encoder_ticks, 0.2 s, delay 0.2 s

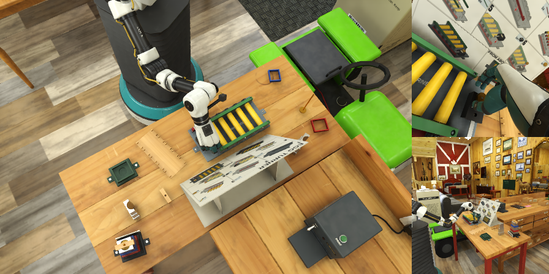R joints 47 21 80 3 -88 21, 620 -429 53, 0 0 -100, 87 -50 0, 33, tips 11 20 125, 24 68 126, 6 68 125, -10 40 66, -21 39 59. Torso joints 272. Base. Camera 817 -847 1315, -17 32 -93, 84 54 3
2588,2284,2958,2082,1042,2292,33,11,20,125,24,68,126,6,68,125,-10,40,66,-21,39,59,272,0,0,2048

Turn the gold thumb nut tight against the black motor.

2524,2376,3040,2211,1037,2258,28,15,25,125,24,68,125,6,69,125,-10,40,66,-21,39,59,272,0,0,2049
